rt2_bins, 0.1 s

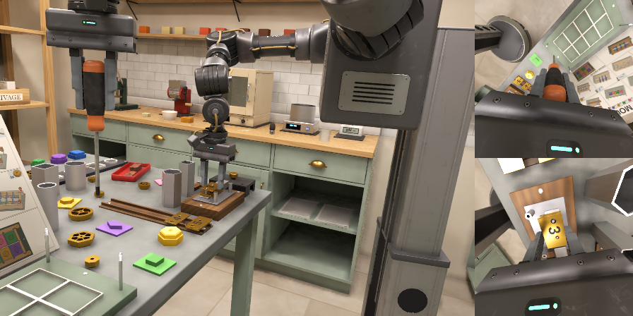R 401 -59 71, 0 0 -100, 98 -20 0, 41. L 460 400 329, 0 0 -100, 93 37 0, 29. Base. Camera 149 869 388, 19 -95 -24, -97 -21 7

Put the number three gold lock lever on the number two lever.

0 128 128 127 128 128 128 182 128 128 128 128 128 128 255 128 128 128
